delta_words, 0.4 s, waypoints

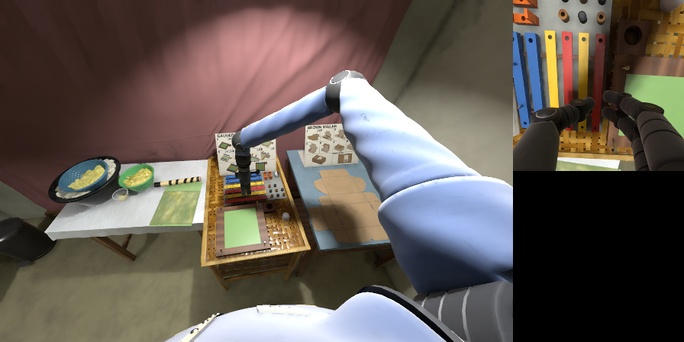R -66 812 628, 0 100 0, 14 0 -99, 12, tips 0 -17 176, 15 17 178, -15 17 178. Base. Camera 930, 0 72 70, 100 0 0

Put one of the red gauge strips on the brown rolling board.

R down 43 tipaway 0 open 1t500500500i500500500m500500500 B500500500
